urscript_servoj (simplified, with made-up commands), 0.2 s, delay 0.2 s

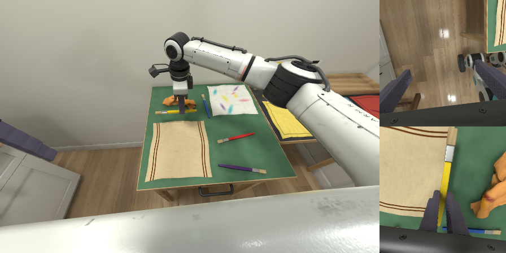R joints 82 6 -81 63 79 -93 -32, 540 -11 902, 0 0 -100, 100 -3 0, 13. L joints 18 113 -2 130 118 -89 35, 288 367 1054, 0 0 -100, 0 -100 0, 128. Torso joints 364. Base. Head -6 54. Camera 142 -7 1323, 58 -6 -81, -10 -100 0
right: servoj([1.4288, 0.0970, -1.4193, 1.1013, 1.3819, -1.6237, -0.5561])
right: rq_move(229)
left: servoj([0.3103, 1.9721, -0.0280, 2.2603, 2.0547, -1.5466, 0.6161])
left: rq_move(0)
set_torso([0.364])
set_base([0.000, 0.000, 0.0000])
set_head([-0.0982, 0.9486])

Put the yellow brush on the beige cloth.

right: servoj([1.3402, 0.1949, -1.4456, 1.3809, 1.3325, -1.6006, -0.3767])
right: rq_move(235)
left: servoj([0.3109, 1.9712, -0.0294, 2.2595, 2.0539, -1.5467, 0.6151])
set_base([0.000, 0.000, -0.0004])
set_head([-0.1007, 0.9489])
